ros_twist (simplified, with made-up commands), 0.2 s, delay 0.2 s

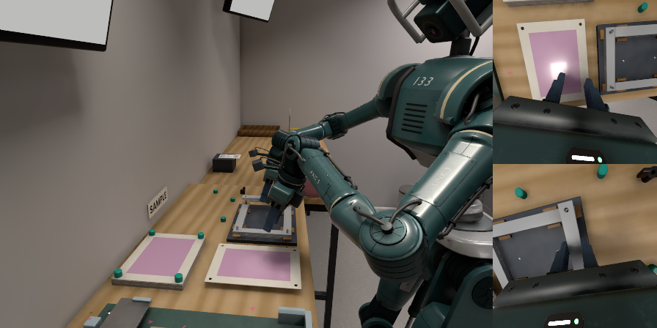R 486 -208 56, 30 0 -95, 0 -100 0, 23. L 445 98 112, 33 -11 -94, -31 -95 0, 37. Base. Camera 416 832 482, 12 -95 -28, -99 -12 0

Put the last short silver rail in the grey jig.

right_twist: {linear: {x: -0.001, y: 0.001, z: -0.027}, angular: {x: -0.01, y: -0.03, z: -0.02}}
right_gripper: {position: 0.012}
left_twist: {linear: {x: 0.000, y: 0.000, z: 0.000}, angular: {x: 0.00, y: 0.00, z: 0.00}}
left_gripper: {position: 0.037}
cmd_vel: {linear: {x: 0.000, y: 0.000}, angular: {z: 0.00}}
